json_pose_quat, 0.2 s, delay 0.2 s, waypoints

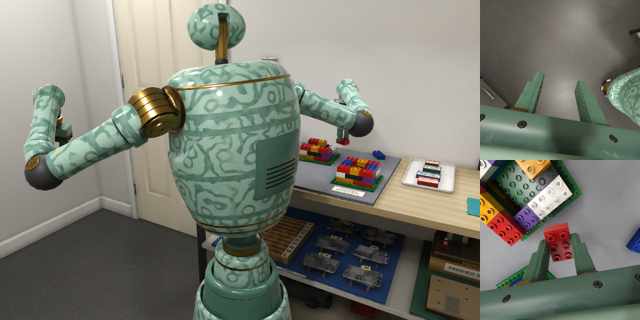R 35 -653 111, 0 1 -100, -18 -98 -1, 30. L 519 356 167, 26 0 -97, -65 -74 -17, 45. Base. Camera -722 719 571, 67 -66 -35, -70 -71 -1
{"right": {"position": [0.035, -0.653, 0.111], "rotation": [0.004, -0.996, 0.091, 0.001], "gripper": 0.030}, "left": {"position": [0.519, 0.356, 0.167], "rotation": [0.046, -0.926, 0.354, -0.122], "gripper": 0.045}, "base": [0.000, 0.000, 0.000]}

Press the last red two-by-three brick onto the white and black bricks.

{"right": {"position": [0.094, -0.672, 0.107], "rotation": [0.001, -0.993, -0.114, -0.003], "gripper": 0.000}, "left": {"position": [0.519, 0.356, 0.166], "rotation": [0.044, -0.926, 0.354, -0.121]}}
